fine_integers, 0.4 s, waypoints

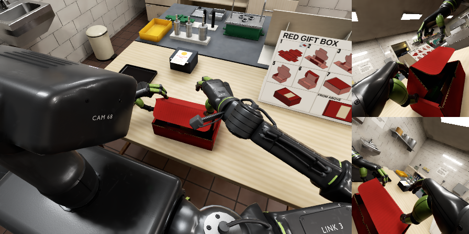R 427 -73 1070, 36 36 -86, 71 49 51, 68, tips 15 5 124, 23 88 126, 6 88 125, -10 40 66, -22 39 59. L 446 108 975, 37 -59 -72, -56 48 -67, 53, tips 15 -13 124, 24 -83 125, 6 -80 125, -10 -40 66, -21 -39 59. Base. Camera -20 -199 1549, 57 29 -77, 40 -92 -5
42720,-7307,107044,13073,25669,7586,6824,1497,483,12433,2333,8815,12559,607,8798,12521,-961,4024,6603,-2161,3943,5908,44610,10766,97466,-10766,25907,-11139,5315,1482,-1349,12381,2363,-8287,12533,621,-8042,12504,-953,-3983,6589,-2090,-3945,5914,0,0,0

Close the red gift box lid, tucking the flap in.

40357,-1622,105135,10309,27906,4936,6832,1571,460,12428,2336,8812,12561,604,8811,12523,-961,4021,6659,-2142,3952,5901,44731,11138,97650,-10588,26368,-9604,5015,1494,-1309,12382,2365,-7579,12537,618,-8106,12508,-958,-3975,6587,-2066,-3949,5925,-5,-12,0
